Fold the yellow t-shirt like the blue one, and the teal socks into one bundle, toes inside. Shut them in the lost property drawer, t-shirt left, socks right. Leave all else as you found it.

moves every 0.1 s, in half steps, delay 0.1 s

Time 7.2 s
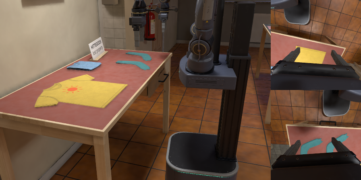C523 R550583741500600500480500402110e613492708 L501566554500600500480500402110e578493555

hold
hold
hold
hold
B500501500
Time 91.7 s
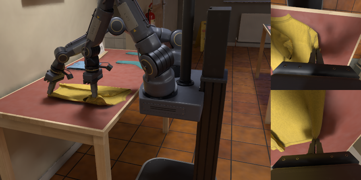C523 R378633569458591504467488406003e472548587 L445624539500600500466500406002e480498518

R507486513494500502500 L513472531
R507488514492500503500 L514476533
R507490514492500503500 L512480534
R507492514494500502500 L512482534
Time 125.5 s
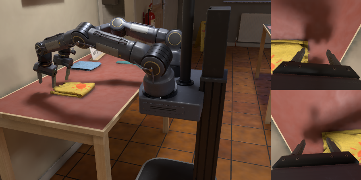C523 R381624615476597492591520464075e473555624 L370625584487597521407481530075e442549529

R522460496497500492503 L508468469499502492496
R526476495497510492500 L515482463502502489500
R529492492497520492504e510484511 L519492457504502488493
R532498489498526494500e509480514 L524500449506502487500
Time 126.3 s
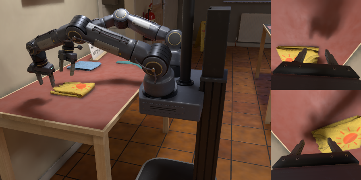C523 R393621610483598494578510439082e478543628 L379623565503596528405494532064e441539510

R546500473497532492504 L542508439505504490496
R549500470497534491500 L541510443505504490500
R547498471497534491503 L536510451506502492500
R545500471495534491500 L524506471502500495500
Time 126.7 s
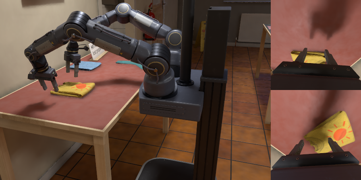C523 R403621604488599496561504421089e481536627 L387625553511594532406499534060e443535498

R543502472497534491500
R539500473497534492500
R536500475498534494504
R533500478498534494500
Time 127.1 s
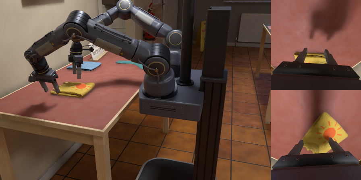C523 R411622599492600496540499408093e483531625 L388625551512594532406500534060e443535497

R530502477500534494500
R528502477501534496500
R528502477501534497503
R527504480501532497500
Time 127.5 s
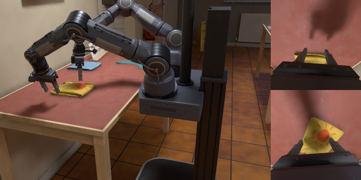C523 R417622594495600498516499401096e484527621 L388625551512594532406500534060e443535498

R524504479501532496500
R521504480501530496500
R521504480501530496500
R519504481499528498500
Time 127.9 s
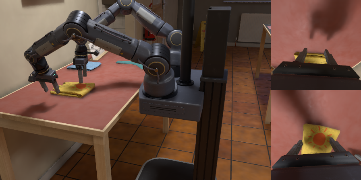C523 R421624589498600499490499401096e484525617 L388625551512594532406500534060e443535498

R517504481499526498504
R516504484501524497500
R513504483501522497500e496502489
R510502486501520497500
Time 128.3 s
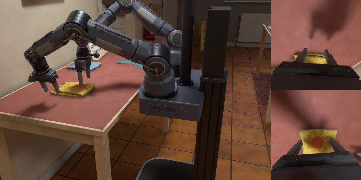C523 R424625585499600500474500403100e484523613 L388625551512594532406500534060e443535498

R509502490499518498500
R506500494
R506500498500504500500
hold
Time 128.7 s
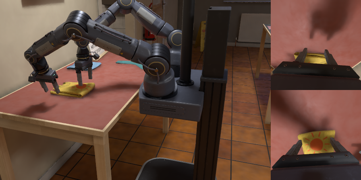C523 R425625584500600500466500406100e484523612 L388625551512594532406500534060e443535498

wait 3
R501498502 L501498502
hold
hold
R503500501
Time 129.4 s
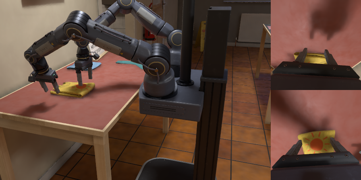C523 R425625584500600500466500406100e484523612 L388625552512594532406500534060e443535498

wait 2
R495504504 L516492492497492499500
R489512504 L531486485493486498500
R485518505 L541480479491480499500
R485522505 L547478477489476498500
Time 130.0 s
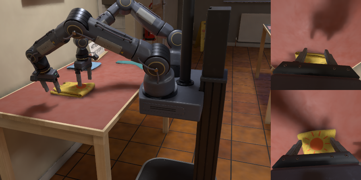C523 R422628585500600500466500406100e482526612 L393623549510595529403502525060e446529496

R489524504 L552476473489476498500
R494528502 L556474474489474498500
R499528503 L559474469486472496500
R503528501 L556474472486474496500
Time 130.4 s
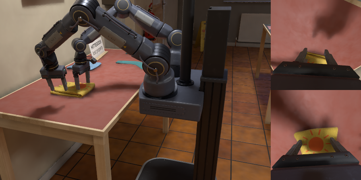C523 R420633585500600500466500406100e480530611 L403619544507597524400505508060e455517495

R503526501 L554476473486474496500
R503522501 L550478474489476498500
R503512501 L545480478490478497500
R503504501 L538482482493482498500
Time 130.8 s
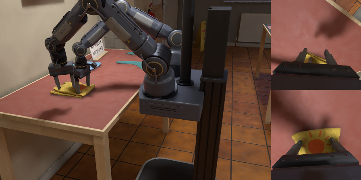C523 R420638585500600500466500406099e478532611 L414614537505599515401507487060e464508494

L524490489495490498500
hold
hold
hold
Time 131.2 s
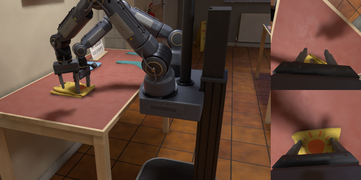C523 R420638585500600500466500406099e478533611 L417613536505599513402507482060e466506494

hold
hold
R512502509
R521502518
R528502524
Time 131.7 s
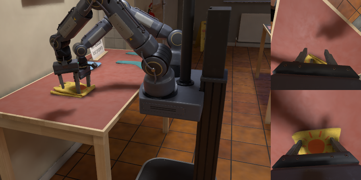C523 R422638587500600500466500406100e479531612 L417613536505599513402508482060e466506494

R530502525
R532502525
R535502526
R538502529
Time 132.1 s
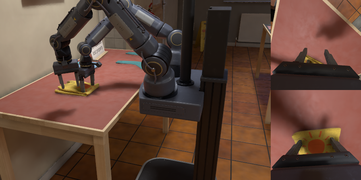C523 R428638591499600500466500406100e482528616 L417613536505599513402508483060e466506494

R538502529
R538502531
R540502530
R543502532
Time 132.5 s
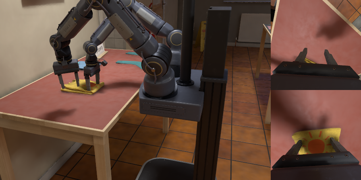C523 R435638597499600500466500406099e486524620 L417613536505599513402507483060e466506494

R545502531499502498500
R547502532
R545502531e519488523
R531502521e512494517
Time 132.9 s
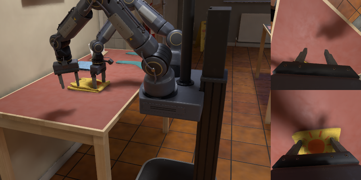C523 R443638603500600499466499406099e491520624 L417613536505599513402507483060e466506494

Re503500508
R505502502502500499500
R504502501
hold
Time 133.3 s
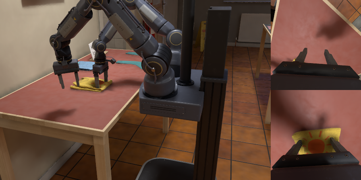C523 R444638604500600500466500406100e491519625 L417613536505599513402507483060e466506494

hold
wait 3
R522502514
R541502526
R552502533
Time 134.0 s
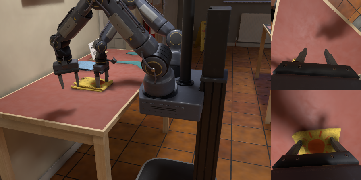C523 R448638607500600500466500406100e493518626 L417613536505599513402507483060e466506494

R551502531
R552502533
R554502532
R555502529500502500500
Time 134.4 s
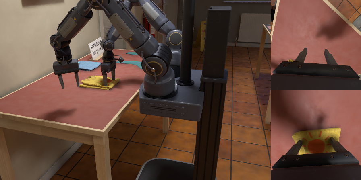C523 R457638613499600500466500406100e499514629 L417613536505599513402507483060e466506494

R555502529
R555502529
R554502528
R554502528
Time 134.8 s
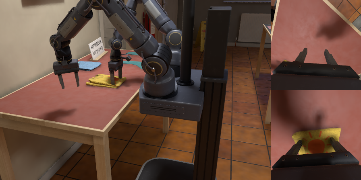C523 R468638619499600500465499406099e505511632 L417613536505599513402507483060e466506494

R554502526
R553502524499502498500
R555502525
R555502525
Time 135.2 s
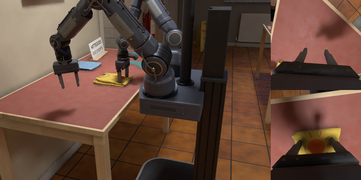C523 R478638624499600499464499407099e510508635 L417613536505599513402507483060e466506494

R555502523e526492514
R554502521e526494512
R553502519e525492510
R553500519e522492507
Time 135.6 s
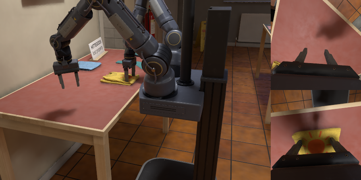C523 R488638628499600499464499407099e516506637 L417613536505599513402507483060e466507494

R551502518e520494508
R550502516e519494506
R548502517502502499500e519494506
R548500515e519496506
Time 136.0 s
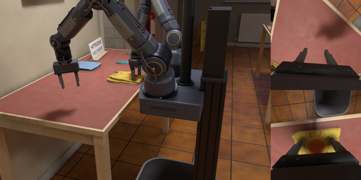C523 R498638632499600500464500407100e521504638 L417613536505599513402507483060e466506494

R545502514e517496505
R544502512e516496503
R541500513e514496504
R540502511e512498504
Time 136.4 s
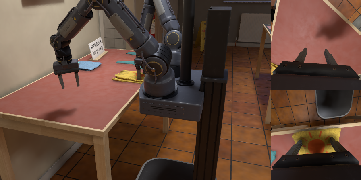C523 R506638635499600500464500407100e525503639 L417613536505599513402507483060e466507494

R537502510499502498500e511498502
R535502509e511498502
R531500508e508498504
R521500505e503500501
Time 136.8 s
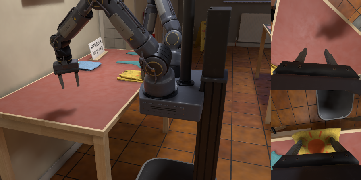C523 R513638636500600500463500407100e529503640 L417613536505599513402507483060e466507494

Re498500501
R504502501
hold
hold
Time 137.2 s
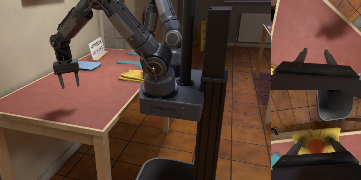C523 R514638637500600500463500407100e529502640 L417613536505599513402507483060e466506494

hold
R504484499 L508496493498492501500
R503468501 L516492484498482501500
R499452509 L522488478496474499500
R493444517500500500490 L522488473496470499500
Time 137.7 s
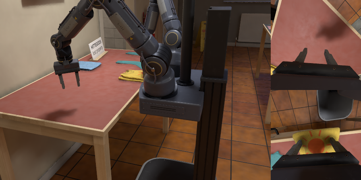C523 R514632638500600500463500407100e539499639 L419612533504599512404507471060e469504494

R488438526500498500493 L524488472496470499500
R485432535500498500480 L525488470496466499500
R480434545500498500500 L527488467496466499500
R474434554500498500478 L529488467496464499500
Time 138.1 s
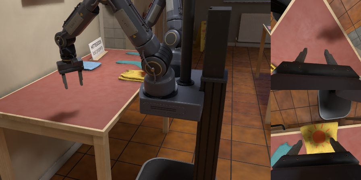C523 R510618645500600500464500407090e552495632 L424609527501600509414506449060e475500492

R473442561500498500500 L530486466495462498500
R470446566500498500470 L530486466495460498500
R471460563500498500500 L530486466496462499500
R475468555 L530486466494464500500
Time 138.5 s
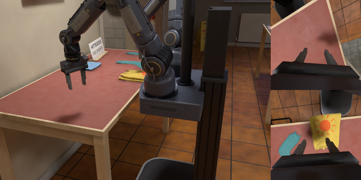C523 R504607658500600500466500406060e554495632 L430607520500600506432505427060e483497489

R486482532500498500500 L529488467493466498500
L527488467495466498500
R500500500 L525488470496468499500
L524488472496470499500
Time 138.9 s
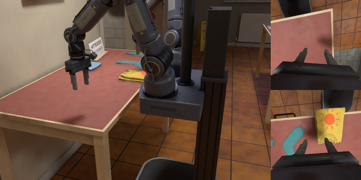C523 R502605662500600499466499406060e553495633 L436604514500600502452502412060e490494487

L521490476496474499500
L519492481497478499500
L512496487
L504498494500496500500
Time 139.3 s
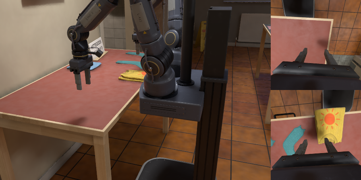C523 R502605662500600499466500406060e553495633 L439603510500600500466500406060e494493484

hold
hold
hold
hold
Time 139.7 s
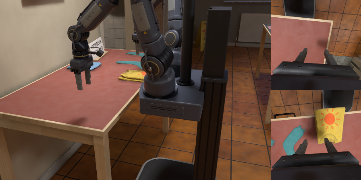C523 R502605662500600499466500406060e553495633 L439603509500600500466500406060e494493485

hold
R503500497
hold
R501498497
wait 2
B500498500
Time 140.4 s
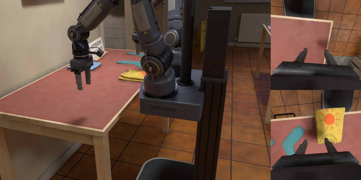C523 R502605662500600499466500406060e553495633 L439603509500600500466500406060e494493485

B499494500
B499487500
B498480500
B498473500
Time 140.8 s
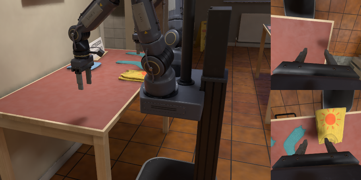C523 R503605665500600500466500406060e555495637 L441603512500600500466500406060e496493489

B497466500
B496460500
B495454500
B495450500
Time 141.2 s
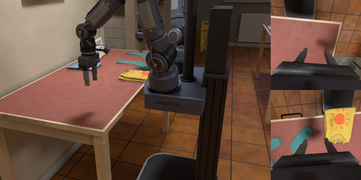C523 R510605679500600500466500406060e562495652 L447603526500600500466500406060e503493504

R503500501 B495445500
L502500499 B494439499
B494436499
B494432500
